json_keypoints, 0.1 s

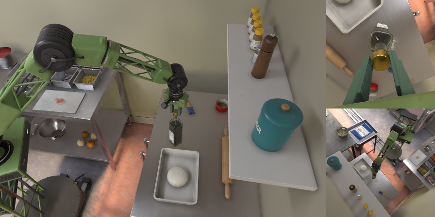R 990 -136 275, 0 0 -100, -70 71 0, 31. Camera 743 -812 1141, 17 63 -75, 95 -30 -4
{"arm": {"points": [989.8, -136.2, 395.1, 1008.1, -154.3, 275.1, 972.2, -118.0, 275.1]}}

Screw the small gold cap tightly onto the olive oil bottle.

{"arm": {"points": [989.8, -136.1, 377.1, 996.6, -143.7, 257.1, 983.7, -128.5, 257.1]}}
